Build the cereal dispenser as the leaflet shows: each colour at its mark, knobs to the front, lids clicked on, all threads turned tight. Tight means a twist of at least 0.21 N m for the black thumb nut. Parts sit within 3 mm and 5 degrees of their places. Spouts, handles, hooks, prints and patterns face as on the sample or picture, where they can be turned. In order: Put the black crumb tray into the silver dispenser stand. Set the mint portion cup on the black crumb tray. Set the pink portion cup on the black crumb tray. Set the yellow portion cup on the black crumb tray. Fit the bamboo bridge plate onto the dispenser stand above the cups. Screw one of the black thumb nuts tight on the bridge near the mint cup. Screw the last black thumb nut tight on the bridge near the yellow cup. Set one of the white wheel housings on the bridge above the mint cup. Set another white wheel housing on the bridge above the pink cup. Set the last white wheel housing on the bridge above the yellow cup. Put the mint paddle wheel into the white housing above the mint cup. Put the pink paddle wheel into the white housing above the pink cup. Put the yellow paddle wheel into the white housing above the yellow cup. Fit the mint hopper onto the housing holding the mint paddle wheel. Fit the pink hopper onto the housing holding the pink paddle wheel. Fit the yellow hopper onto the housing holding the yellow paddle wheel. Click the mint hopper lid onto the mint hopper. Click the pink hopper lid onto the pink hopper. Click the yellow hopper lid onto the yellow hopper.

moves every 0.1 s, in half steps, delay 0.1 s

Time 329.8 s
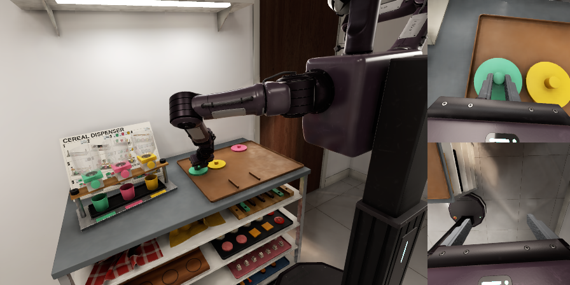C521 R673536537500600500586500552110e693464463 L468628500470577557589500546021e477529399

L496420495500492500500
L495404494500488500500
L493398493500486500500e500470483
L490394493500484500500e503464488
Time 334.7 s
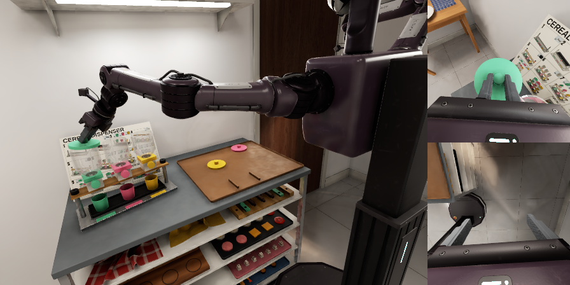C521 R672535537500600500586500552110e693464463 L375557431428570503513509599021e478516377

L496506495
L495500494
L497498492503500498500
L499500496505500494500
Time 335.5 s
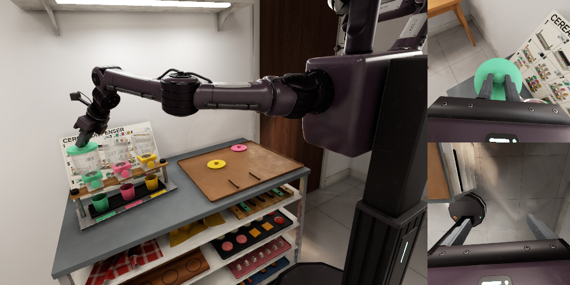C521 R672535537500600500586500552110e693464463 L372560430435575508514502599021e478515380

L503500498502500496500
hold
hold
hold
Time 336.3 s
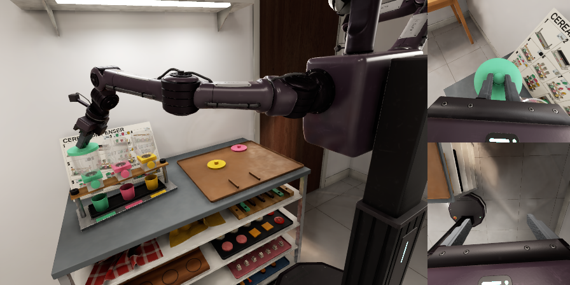C521 R673536537500600500586500552110e693464463 L373561430435576509514501599021e478515381

L499536498
L498542497
hold
L496542495
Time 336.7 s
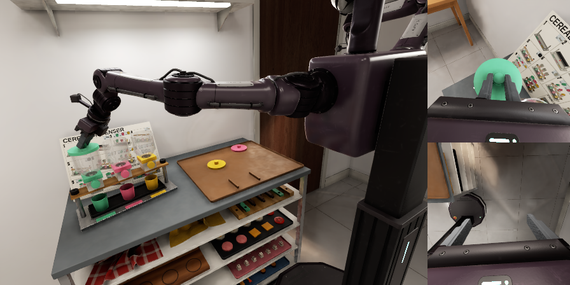C521 R674536537500600500586500552110e693464463 L373561430434574509514499599022e478516381

hold
hold
L499528496
L500516497
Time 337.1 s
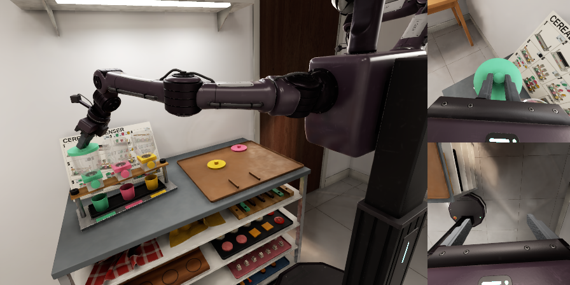C521 R674536537500600500586500552110e692464463 L373561430434574509513500599022e478516381

L500508497
L502502496498502494516
hold
hold
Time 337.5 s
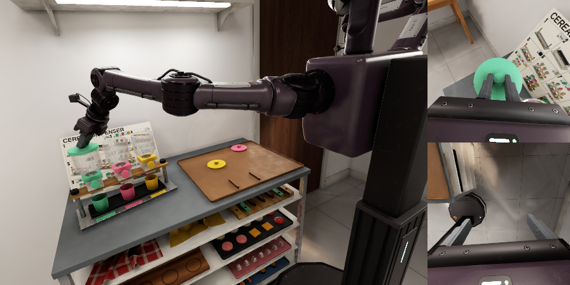C521 R672536537500600500586500551110e693464463 L372561430436576509514500599022e478515382

hold
hold
hold
L503496500500500500506
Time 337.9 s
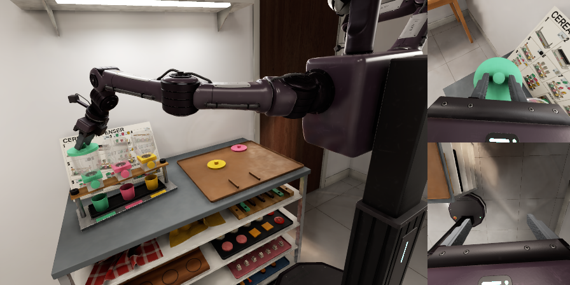C521 R673535537500600500586500552110e693464463 L372561430437577509514500599038e478515382

L504484499
L504466499e500484510
L511440505500504500500e502472513
L521420515500508500500
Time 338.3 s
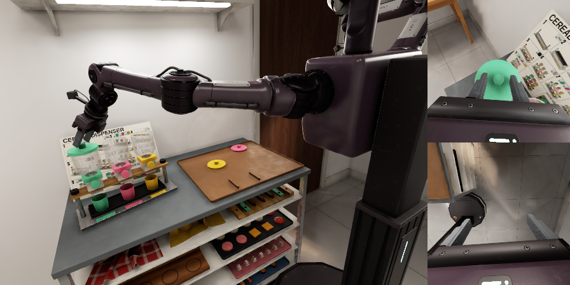C521 R672535537500600500586500552110e693464463 L373557430437577509515500599044e478514382

L543424533500510500500
L562442551500514500500
L576468564500516500500
L584490572500516500500
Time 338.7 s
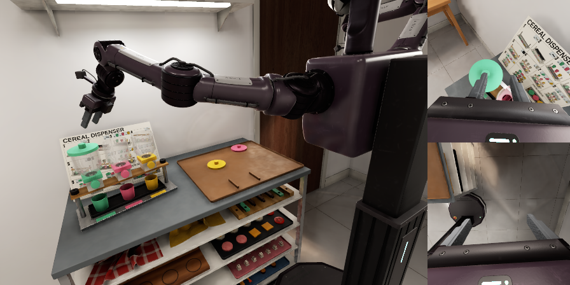C521 R673535537500600500586500552110e693464463 L383542439438577515524500597044e479510381

L586506574500518500500
L587516575500520500500
L587524573499520498500
L587528573500522497500
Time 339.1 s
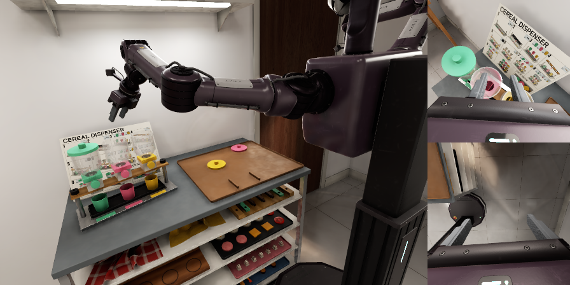C521 R672535537500600500586500552110e693464463 L401544455440577523537501593044e479512378

L587532573502524499500e500500500
L584534572500524500500
L583532571500524500500
L584536572502524499500
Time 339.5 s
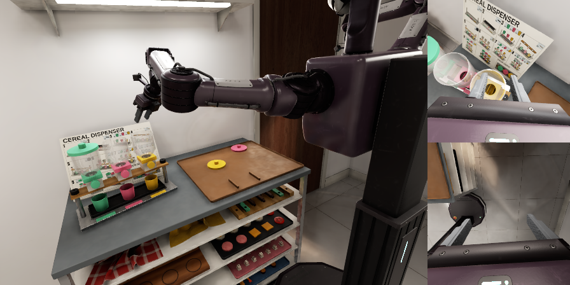C521 R673535537500600500586500552110e693464463 L420552471445577533553501585044e479512379

L584536572502524499500
L585534569500524500500
L585534569500524500500
L585534569502526499500e497492537
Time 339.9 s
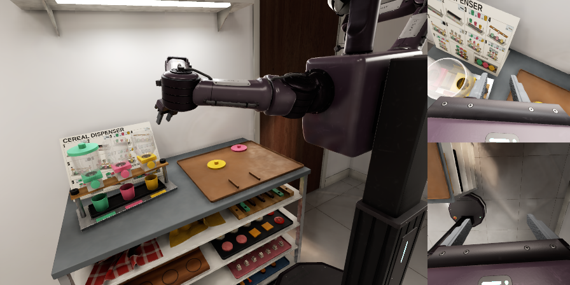C521 R673536537500600500586500552110e693464463 L438560487452577543567501574044e478513383

L585534569502526499500
L583532571500526500500
L583536571500526500500
L585536569500526500500
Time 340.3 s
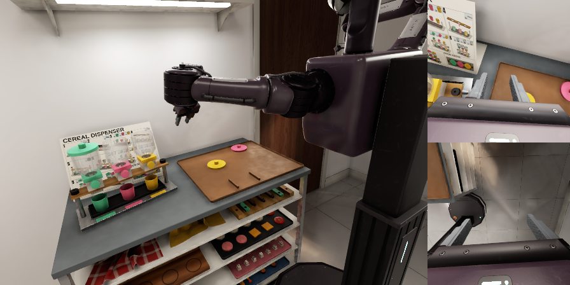C521 R673536537500600500586500552110e693464463 L456568503461577551580501560044e477512392

L584534568500524500500e505498558
L584534568502524499500e509496563
L584534568502524499500
L584534568500524500500
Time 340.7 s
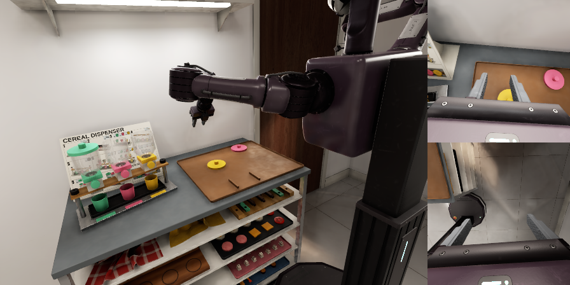C521 R673536537500600500586500552110e693464463 L475576519472577557590500544044e478511405

L584534568500524500500
L583536566502524499500
L583536566503522500500
L581538565501522502500e532512575
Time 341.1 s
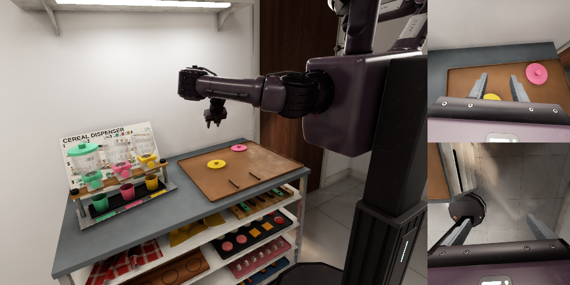C521 R673536537500600500586500552110e693464463 L493584534483577561596500527044e482514420

L581542565500520500500e538512573
L579546564502520499500
L578552560502520499500
L573558556500518500500
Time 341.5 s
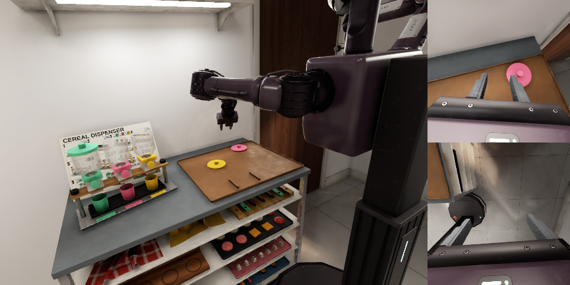C521 R673536537500600500586500552110e693464463 L511594549493577564599500511044e490517436

L568566552500516500500
L560572548502516499500
L547578538503514500500
L533578525501510502500
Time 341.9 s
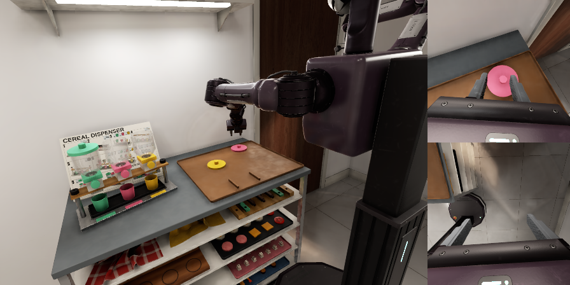C521 R673536537500600500586500552110e693464462 L526610561501577564600500499044e501526449

L518562512500506500500
L505540504
L499516498
hold
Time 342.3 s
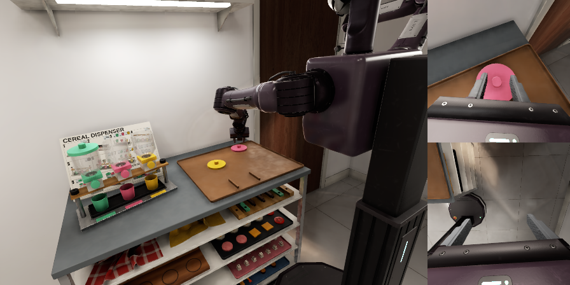C521 R673536537500600500586500552110e693464462 L530622565503577564600500495044e509535454

hold
hold
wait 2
L496500495
L495500494
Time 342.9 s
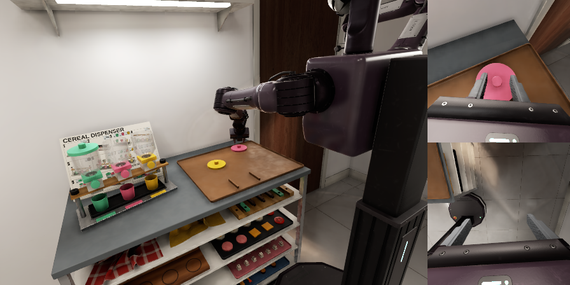C521 R673536537500600500586500552110e693464462 L530622564503577564600500495044e509535454

hold
hold
hold
L499510498
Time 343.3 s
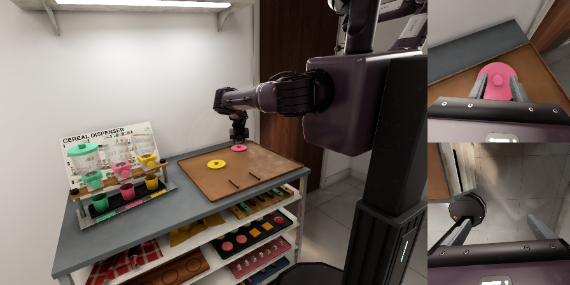C521 R673536537500600500586500552110e693464462 L529622564503577564600500495044e508536453

L498524497
L499530496
L500526497
L500514497
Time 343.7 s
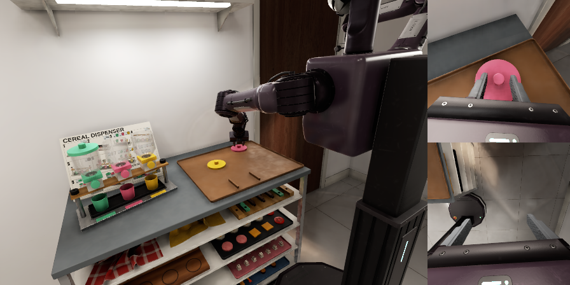C521 R673536537500600500586500552110e693464462 L529627564503577564600500495044e510538454

L499504496
hold
L498498497502500499460
L498498497502500499460
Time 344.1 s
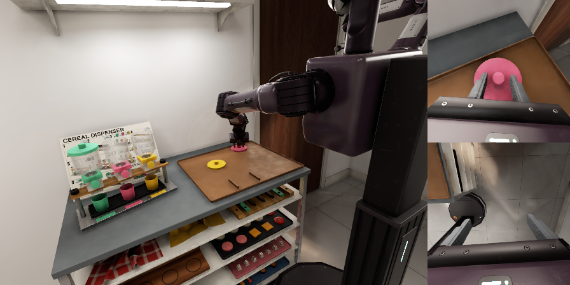C521 R673536537500600500586500552110e693464462 L529629564503577564600500495044e511540454

L499498496500500500460
L500498497
hold
L500498497500500500472
